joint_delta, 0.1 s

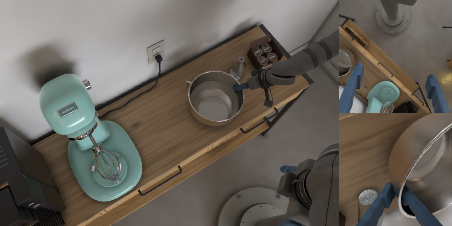R joints 94 83 -117 129 -150 66 -93, 464 -401 110, 48 -4 -88, 62 72 31, 4. L joints 143 30 -87 96 -94 142 -158, 325 102 606, 0 0 -100, 0 100 0, 124. Camera 513 258 1255, 14 -36 -92, -93 -38 1

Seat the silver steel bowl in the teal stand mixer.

R505505505505505506495496
